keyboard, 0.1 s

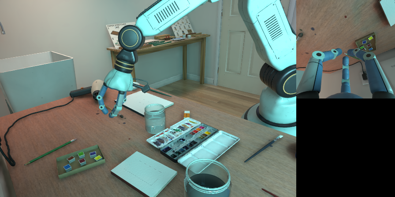R -148 305 617, -38 92 -9, -48 -28 -83, 15, tips 0 -19 145, 12 7 145, -12 7 145. Base. Camera 409, -3 39 92, 100 7 0

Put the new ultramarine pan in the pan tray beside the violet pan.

> a7 s20 i1 q3 j2 x10
